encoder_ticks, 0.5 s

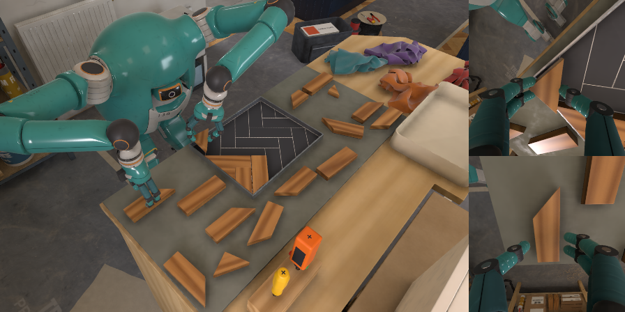R joints 107 99 -71 123 -75 88 -131, 418 -320 71, 0 0 -100, 100 1 0, 53, tips 0 -36 145, 12 34 147, -12 34 147. L joints 139 43 -95 109 -56 63 129, 367 -55 69, -18 -18 -97, 69 68 -26, 35, tips 0 27 145, 12 -25 146, -12 -25 146. Torso joints 380. Base. Camera 963 -525 841, -45 47 -76, 71 70 1
3264,3176,1245,3446,1193,3047,555,53,0,-36,145,12,34,147,-12,34,147,3632,2538,961,3286,1410,2762,3516,35,0,27,145,12,-25,146,-12,-25,146,380,0,0,2048

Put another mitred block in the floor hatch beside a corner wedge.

3236,3171,1234,3454,1167,3016,559,53,0,-36,145,12,34,147,-12,34,147,3616,2531,946,3293,1386,2738,3527,20,0,14,141,12,-16,144,-12,-15,144,380,0,0,2048
